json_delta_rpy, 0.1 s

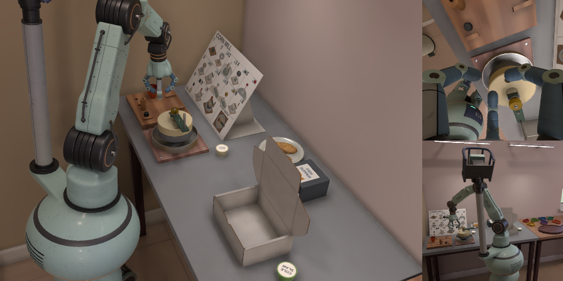R 407 258 167, 1 -1 -100, 37 -93 1, 40, tips 0 -28 133, 25 14 132, -24 14 133. Base. Camera -474 -962 1082, 55 58 -60, 74 -67 3

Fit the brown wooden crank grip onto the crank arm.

{"arm": {"position": {"x": 1.1, "y": 8.9, "z": -2.9}, "rotation": {"roll": -0.1, "pitch": 0.0, "yaw": 7.3}}}
